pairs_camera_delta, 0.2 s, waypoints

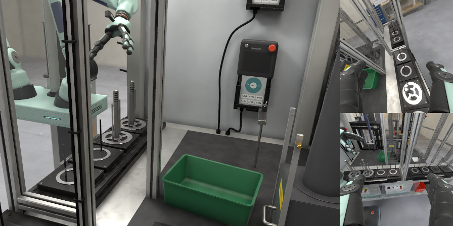R -768 -303 1036, 76 62 -17, -43 30 -85, 152, tips 0 -92 177, 15 90 178, -15 90 178. L -239 -240 1198, -18 83 -53, -89 9 44, 152, tips 0 90 177, 15 -89 178, -15 -89 178. Camera 596, 5 -94 -34

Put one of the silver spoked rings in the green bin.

R: position x=+1 y=+0 z=+0 | L: position x=+9 y=+2 z=+13 rotation rx=+1.1 ry=+8.4 rz=+3.5 grip=-13 thumb thumb_x=+0 thumb_y=-10 thumb_z=+0 index index_x=+0 index_y=+10 index_z=+0 middle middle_x=+0 middle_y=+10 middle_z=+0
